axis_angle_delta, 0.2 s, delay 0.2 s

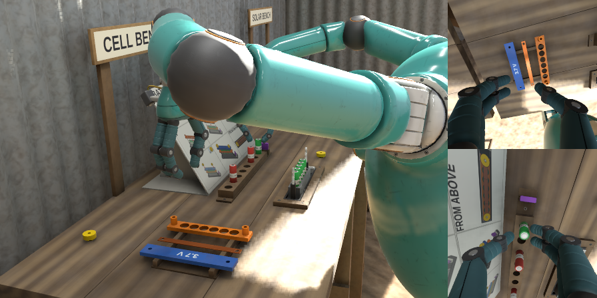R 566 -188 927, -1 0 -100, -89 -45 1, 26, tips 0 -22 145, 12 21 146, -12 21 146. L 384 336 1042, 0 0 -100, -1 -100 0, 39, tips 0 29 146, 12 -27 146, -12 -27 146. Base. Camera -141 905 1322, 58 -76 -31, -80 -59 -4

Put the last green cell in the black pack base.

right position: 0.0 0.0 -0.8; rotation: -0.17 -0.98 -0.13 0.3; gripper: 2.4; thumb: 0.0 0.2 0.0; index: 0.0 -0.2 0.0; middle: 0.0 -0.2 0.0
left position: 0.0 0.0 0.0; gripper: 3.9; thumb: 0.0 0.0 0.0; index: 0.0 0.0 0.0; middle: 0.0 0.0 0.0
base: 0.0 0.0 0.0
